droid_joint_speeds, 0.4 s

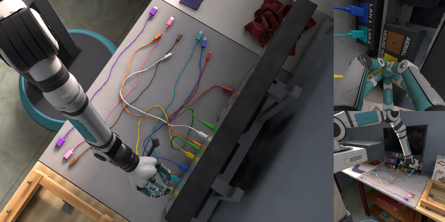R joints 25 70 87 -33 -36 57, 752 -235 143, 83 -3 -56, 39 -69 61, 7, tips 0 -20 146, -3 -5 136, 4 4 141, -8 5 143, -19 -2 146. Torso joints 875. Base. Camera 749 -244 1274, -11 19 -98, 85 53 1

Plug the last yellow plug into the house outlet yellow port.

[-0.02, 0.02, -0.06, 0.00, 0.04, 0.03, 1.00, 0.003, -0.002, 0.002, -0.001, -0.001, 0.004, 0.000, 0.000, 0.000, 0.002, -0.005, -0.003, 0.003, 0.028, -0.008, 0.000, 0.000, 0.000, 0.002]
